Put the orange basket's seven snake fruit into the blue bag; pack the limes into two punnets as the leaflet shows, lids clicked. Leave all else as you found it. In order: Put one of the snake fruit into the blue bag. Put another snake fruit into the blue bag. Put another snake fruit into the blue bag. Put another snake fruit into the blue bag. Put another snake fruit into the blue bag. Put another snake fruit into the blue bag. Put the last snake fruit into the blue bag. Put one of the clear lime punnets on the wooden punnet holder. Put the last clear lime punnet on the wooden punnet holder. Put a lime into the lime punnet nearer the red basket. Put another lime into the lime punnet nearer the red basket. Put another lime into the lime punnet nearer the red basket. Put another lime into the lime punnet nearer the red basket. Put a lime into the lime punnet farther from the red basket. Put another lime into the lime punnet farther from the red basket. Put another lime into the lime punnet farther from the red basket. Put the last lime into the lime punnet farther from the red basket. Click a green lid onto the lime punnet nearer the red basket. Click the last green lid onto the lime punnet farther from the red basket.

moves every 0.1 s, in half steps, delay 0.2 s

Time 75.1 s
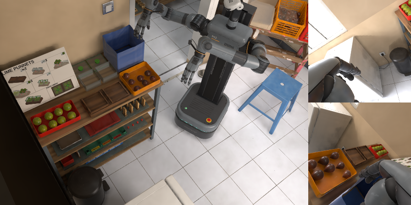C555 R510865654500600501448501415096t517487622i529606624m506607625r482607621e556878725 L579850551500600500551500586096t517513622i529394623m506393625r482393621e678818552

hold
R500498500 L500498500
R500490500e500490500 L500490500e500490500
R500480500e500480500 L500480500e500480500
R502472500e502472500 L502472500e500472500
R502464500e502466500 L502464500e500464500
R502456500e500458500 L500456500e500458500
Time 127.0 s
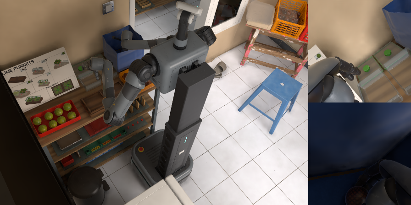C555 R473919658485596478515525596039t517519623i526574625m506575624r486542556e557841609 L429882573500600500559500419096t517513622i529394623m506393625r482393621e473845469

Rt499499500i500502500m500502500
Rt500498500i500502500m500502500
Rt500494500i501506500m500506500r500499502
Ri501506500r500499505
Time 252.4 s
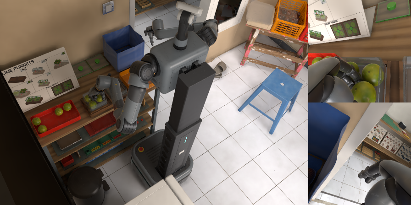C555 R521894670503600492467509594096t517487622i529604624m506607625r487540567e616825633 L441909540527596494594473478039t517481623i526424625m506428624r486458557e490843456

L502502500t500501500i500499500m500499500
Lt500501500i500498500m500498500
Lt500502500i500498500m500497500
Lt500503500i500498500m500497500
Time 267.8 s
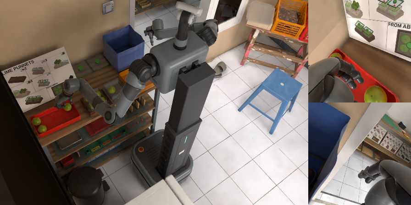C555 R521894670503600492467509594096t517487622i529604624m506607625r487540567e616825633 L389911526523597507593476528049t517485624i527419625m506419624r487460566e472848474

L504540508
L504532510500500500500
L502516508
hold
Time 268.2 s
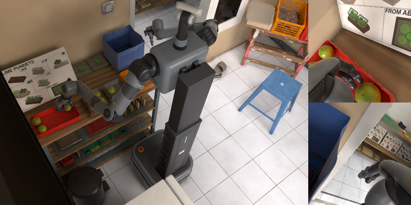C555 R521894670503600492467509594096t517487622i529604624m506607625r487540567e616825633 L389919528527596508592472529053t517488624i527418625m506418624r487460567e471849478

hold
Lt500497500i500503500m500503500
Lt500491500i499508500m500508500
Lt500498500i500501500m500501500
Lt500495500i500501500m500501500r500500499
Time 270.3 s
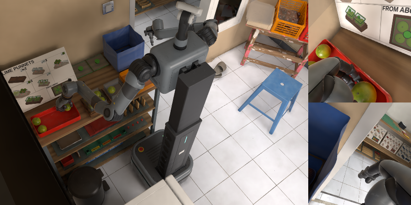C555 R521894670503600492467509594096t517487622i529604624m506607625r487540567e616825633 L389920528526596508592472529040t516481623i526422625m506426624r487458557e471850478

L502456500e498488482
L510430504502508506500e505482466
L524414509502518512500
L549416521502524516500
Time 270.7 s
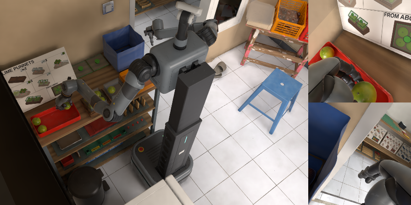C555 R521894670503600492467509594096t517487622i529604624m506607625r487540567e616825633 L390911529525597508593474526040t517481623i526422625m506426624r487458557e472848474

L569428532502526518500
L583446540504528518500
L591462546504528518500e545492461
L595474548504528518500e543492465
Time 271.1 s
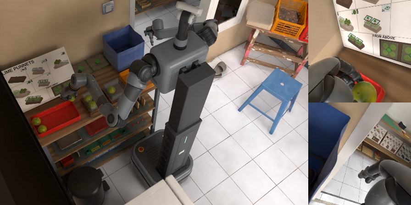C555 R521894670503600492467509594096t517487622i529604624m506607625r487540567e616825633 L403895535513599506599487507040t517481623i526422625m506426624r487458557e480845464

L597482548504528518500e541494471
L597488546504528518500e541496477
L597492546502528518500e540496481
L597498548504528518500e536496485
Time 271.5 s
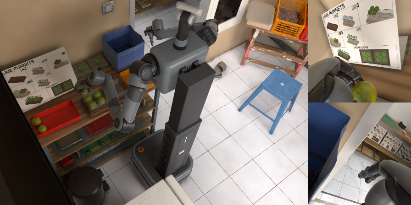C555 R521894670503600492467509594096t517487622i529604624m506607625r487540567e616825633 L424891546500600507599502485040t517481623i526422625m506426624r487458557e489844458

L597504548504528518500e532498489
L597508546504528518500e530500493
L597512546504528518500e528502497
L593520546504528518500e522506501
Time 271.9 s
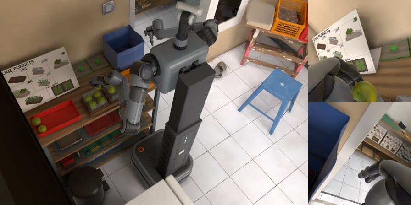C555 R521894670503600492467509594096t517487622i529604624m506607625r487540567e616825633 L445891556487599511592516465040t517481623i526422625m506426624r487458557e497844455

L591528544504528518500e518508506
L579544538504526516500e512508508
L561558530502522514500e506510512
L534562517502514508500
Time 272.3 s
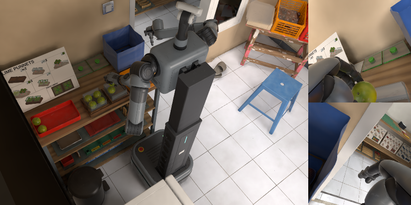C555 R521894670503600492467509594096t517487622i529604624m506607625r487540567e616825633 L465898566476596517580529447040t517481623i526422625m506426624r487458557e501846456

L510556506
L500546500
L500532500t501491498i500506499m500503499
L500518500t500497500i500502500m500501500
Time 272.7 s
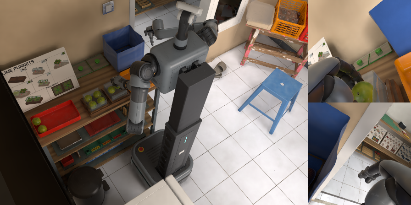C555 R521894670503600492467509594096t517487622i529604624m506607625r487540567e616825633 L469910569474594520575533443040t517481623i526422625m506426624r487458557e502848459

L500506500t500501500i500499500m500499500
Lt500501500i500499500
Lt500501500i500498500m500498500
Lt500501500i500498500m500498500
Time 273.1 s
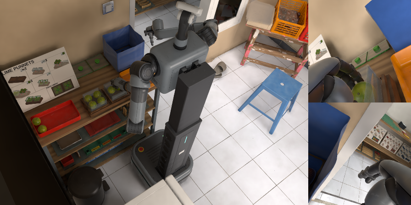C555 R521894670503600492467509594096t517487622i529604624m506607625r487540567e616825633 L470912569474595520575533443044t516483623i526421625m506424624r487458557e502848460

hold
hold
Lt500502500i500501500m500499500r500501504
Lm500499500r500502506
Lm500499500r500502507
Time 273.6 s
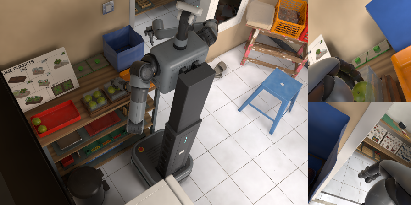C555 R521894670503600492467509594096t517487622i529604624m506607625r487540567e616825633 L469912569474595520575533443046t516484623i527419625m506423624r487458557e502848460

Li500501500
hold
hold
hold
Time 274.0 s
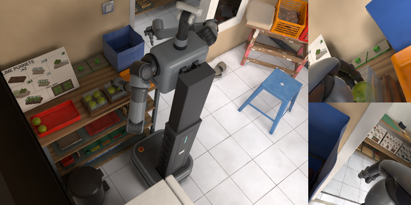C555 R521894670503600492467509594096t517487622i529604624m506607625r487540567e616825633 L469912569474595520575533443048t516485623i527420625m506422624r487460565e502848460

Li500501500
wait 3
L500480500
L500456500i500501499
L496442496500496500500i500501500r500500501e498490486
L486438488500492498500t501503500i500497500m500497500
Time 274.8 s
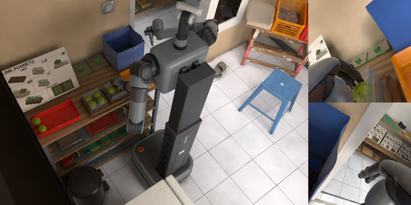C555 R521894670503600492467509594096t517487622i529604624m506607625r487540567e616825633 L469909569474595520575532443047t516485623i526421625m506422624r487460565e502847459

L457448471500480496500t501506500i501494500m500493500r500500502
L429464456500470494500
L417478446502466492500t500504500
L411486444502462492500e504494494
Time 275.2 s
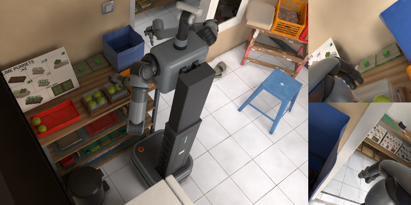C555 R521894670503600492467509594096t517487622i529604624m506607625r487540567e616825633 L463897564474595517582531451055t517489623i527417625m506417624r487460566e503845456

L411492442502462492500e498498500
L411494444500464492500e498504504
L409496442500462492500e496510510
L409496442500462492500e492512514
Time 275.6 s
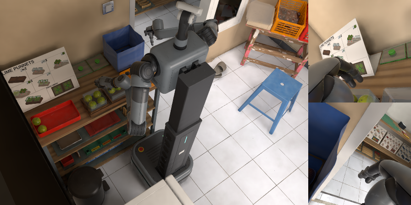C555 R521894670503600492467509594096t517487622i529604624m506607625r487540567e616825633 L443894551477597512594525476060t517491623i527415624m506415624r487460567e503844455

L409498442500462492500e486516518
L411498442500464494500e481518520
L409498442500464494500e475518525
L409500442500462492500e469518529
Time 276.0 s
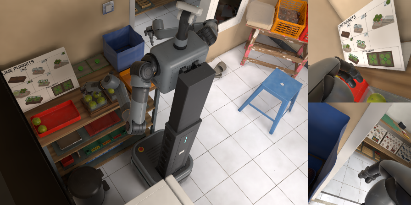C555 R521894670503600492467509594096t517487622i529604624m506607625r487540567e616825633 L424893539481598507598519504060t517491623i527415624m506415624r487460567e501847458

L411502442500462492500e463516533
L411502444500464492500e459516533
L409500444500464492500e453514535
L409500442500464492500e447510537
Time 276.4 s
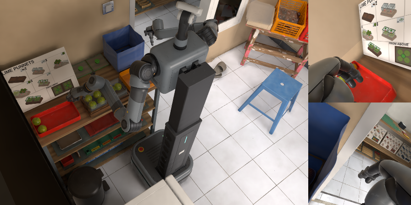C555 R521894670503600492467509594096t517487622i529604624m506607625r487540567e616825633 L404893525486599503594513531060t517491623i527415624m506415624r487460567e493850465

L409502442500462494500e441504539
L409502442500462494500e437498542
L409502442500464492500e431494546
L409502442500464492500e427486546
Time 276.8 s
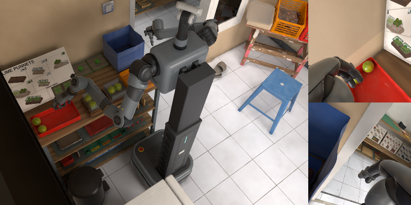C555 R521894670503600492467509594096t517487622i529604624m506607625r487540567e616825633 L384894513492600500582507556060t517491623i527415624m506415624r487460567e480852474

L411502444500466494500
L417502448500468494500
L435502460500474496500
L457500471500482498500
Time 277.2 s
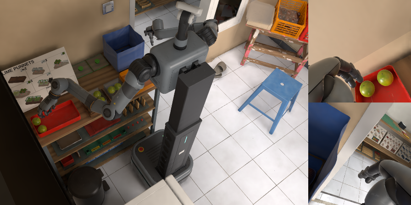C555 R521894670503600492467509594096t517487622i529604624m506607625r487540567e616825633 L365895500498600500565501576060t517491623i527415624m506415624r487460567e463847485

L478498485
hold
hold
hold
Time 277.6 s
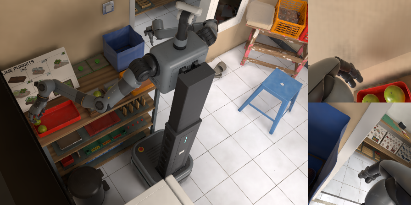C555 R521894670503600492467509594096t517487622i529604624m506607625r487540567e616825633 L357895495501600501556499583060t517491623i527415624m506415624r487460567e458844489

hold
hold
hold
L504506496502504498500
L510514492506512496500
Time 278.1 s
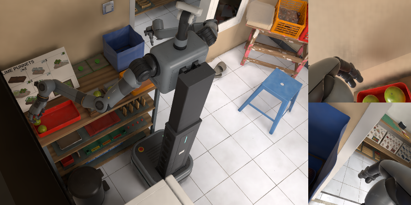C555 R521894670503600492467509594096t517487622i529604624m506607625r487540567e616825633 L357895495500600500556500583060t517491623i527415624m506415624r487460567e458844489

L516522486508520492500
L518530482512526490500
L519534480514528488500
L521534479512528488500
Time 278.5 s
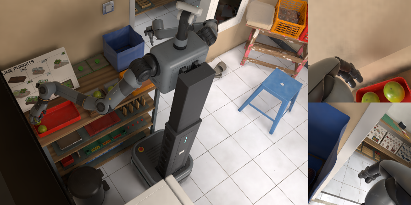C555 R521894670503600492467509594096t517487622i529604624m506607625r487540567e616825633 L359899493505600504565493576060t517491623i527415624m506415624r487460567e461845484

L518538484512526490500
L514540488510520494500
L508536494504510496500
L504528500
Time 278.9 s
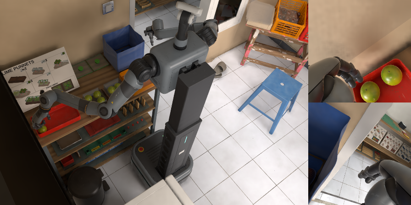C555 R521894670503600492467509594096t517487622i529604624m506607625r487540567e616825633 L364907489515598512577481560060t517491623i527415624m506415624r487460567e465846480

L502514512
L507506522
L507498528m500500501
L509500528i500500501
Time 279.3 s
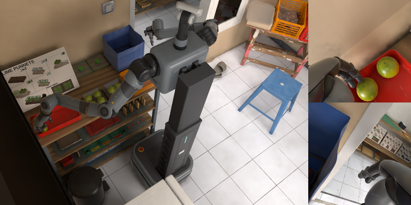C555 R521894670503600492467509594096t517487622i529604624m506607625r487540567e616825633 L365911490517598512579480558060t517491623i527415624m506415624r487460567e465847481

L507500528e502502502
L507500528m500501500
L507502526
L507502524
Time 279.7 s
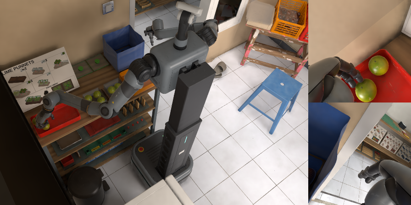C555 R521894670503600492467509594096t517487622i529604624m506607625r487540567e616825633 L366911496516598512579480558060t517492623i527415625m506414625r487460567e465848482

L504488514
L502472504498502502500
L498474496494508510500
L496484492488512516500
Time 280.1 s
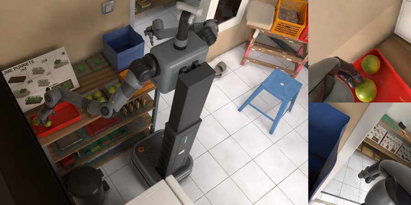C555 R521894670503600492467509594096t517487622i529604624m506607625r487540567e616825633 L368909500516598512579480558060t517492623i527415625m506415625r487460567e466848482

L496494490485514520500
L496496492483516522500
L496498490483516524500
L496498490485516524500
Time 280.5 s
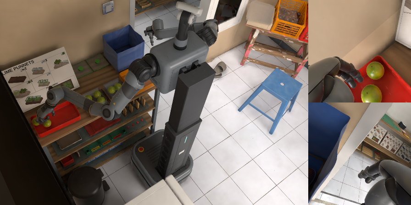C555 R521894670503600492467509594096t517487622i529604624m506607625r487540567e616825633 L366906498504600501586496551060t517492623i527415625m506415625r487460567e470849477

L496498490485516522500
L496498492483516522500
L498500492485516522500
L498500492487514520500
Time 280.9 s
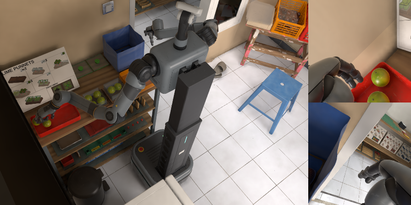C555 R521894670503600492467509594096t517487622i529604624m506607625r487540567e616825633 L364905496486598488590517539060t517492623i527415625m506415625r487460567e475849473

L498500492488510514500
L498500496492508510500
hold
hold
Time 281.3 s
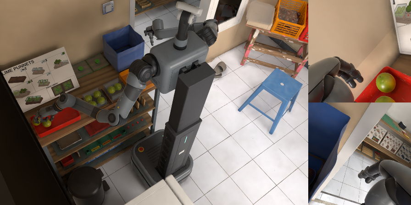C555 R521894670503600492467509594096t517487622i529604624m506607625r487540567e616825633 L363905494472594481590533528060t517492623i527415625m506415625r487460567e478849470

hold
hold
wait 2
L500502500504496498500
L498506504508492494500e490498506
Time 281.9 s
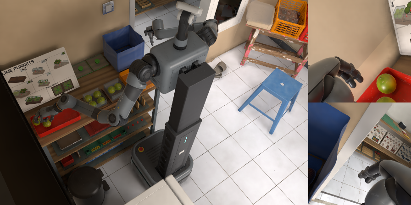C555 R521894670503600492467509594096t517487622i529604624m506607625r487540567e616825633 L363905494471594480590534527060t517492623i527415625m506415625r487460567e478849470

L496510508512488490500
L496514508514484486500
L496518510516482484500
L496522512516482484500
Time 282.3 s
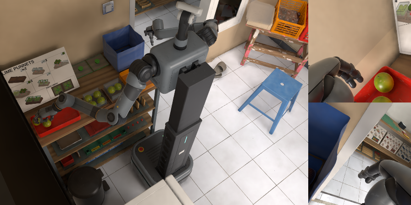C555 R521894670503600492467509594096t517487622i529604624m506607625r487540567e616825633 L363908495479597486589525537060t517492623i527415625m506415625r487460567e475849474

L498534508512488490500
L500546504506496496500
L500544500
L500532500
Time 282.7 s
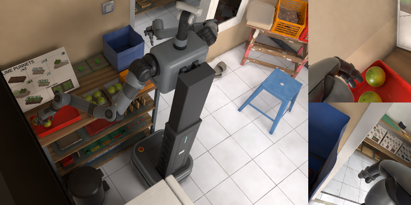C555 R521894670503600492467509594096t517487622i529604624m506607625r487540567e616825633 L363915498488599493587514547060t517492623i527415625m506415625r487460567e472851480

L500516500
hold
hold
Lt500497500m500503500
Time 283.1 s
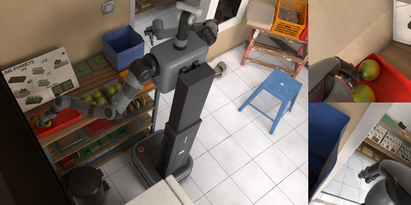C555 R521894670503600492467509594096t517487622i529604624m506607625r487540567e616825633 L363920497488599493587514547060t517492623i527415625m506415625r487460567e472852482

Lt500491500i499506499m500509500
Lt500488500i499510499m500512500
Lt500489500i499511500m500511500
Lt500502500i500505500m500501500
Lt500499500i500499500m500502499
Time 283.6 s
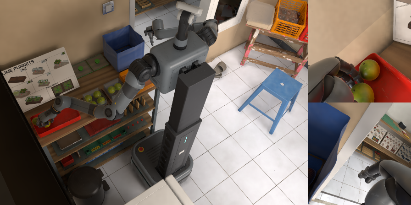C555 R521894670503600492467509594096t517487622i529604624m506607625r487540567e616825633 L363920497488599493587514547043t517484624i526423625m506424625r487460567e472852482

Lt500493499i500501499m500504498r500500498
Lt501487498i500503499m500506498r500500497
Lt501486498i500506499
Lt501486498i500506500m500507499r500500497
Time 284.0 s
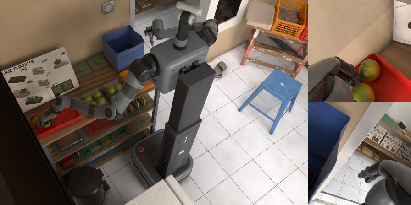C555 R521894670503600492467509594096t517487622i529604624m506607625r487540567e616825633 L363920497488599493587514547042t517484624i526424624m506425624r487460565e472852482

Li499507499m500508498r500500497
Lr500500497
Lr500500497
hold
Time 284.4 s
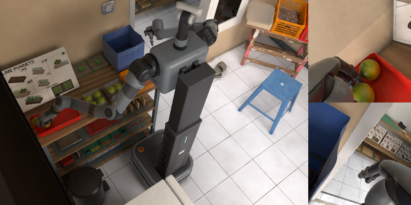C555 R521894670503600492467509594096t517487622i529604624m506607625r487540567e616825633 L363920497488599493587514547040t517483623i526425624m506426624r487460562e472852482

Li500505500m500507499r500499497
hold
hold
Lr500499499
hold
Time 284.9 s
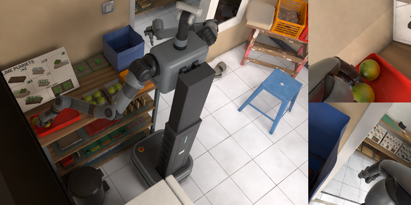C555 R521894670503600492467509594096t517487622i529604624m506607625r487540567e616825633 L363920497488599493587514547040t517483623i526425625m506426625r487459558e472852482

L500488500
L502466500r500499499
L512452506498506498500
L526448515496518496500
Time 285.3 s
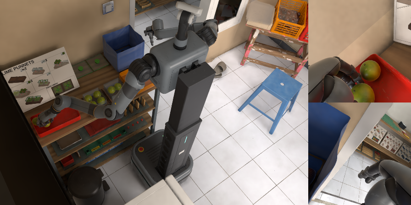C555 R521894670503600492467509594096t517487622i529604624m506607625r487540567e616825633 L363916497488599494587514547040t517483623i526425625m506426625r487458557e472851480

L543454523496530494500e527486445
L555462529496534494500e531482443
L559470533496536492500e531482449
L559474535496538492500e527480453
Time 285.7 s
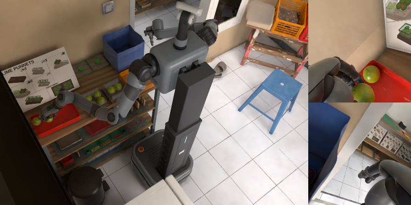C555 R521894670503600492467509594096t517487622i529604624m506607625r487540567e616825633 L371907502490599492595512529040t517483623i526425625m506426625r486457556e478849470

L559478537496538492500e523476455
L561478536496538492500e519474458
L561478534496538492500e515472460
L561478534496536492500e511470462
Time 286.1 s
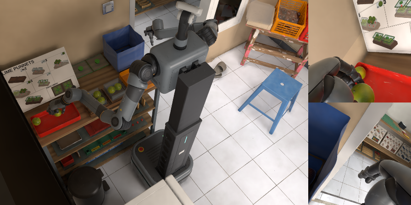C555 R521894670503600492467509594096t517487622i529604624m506607625r487540567e616825633 L384901510493599491600507501040t517483623i526425625m506426625r486457556e484844460

L561480536496536492500e507468464
L563482536496538492500
L561482534494538492500
L561482536494538492500
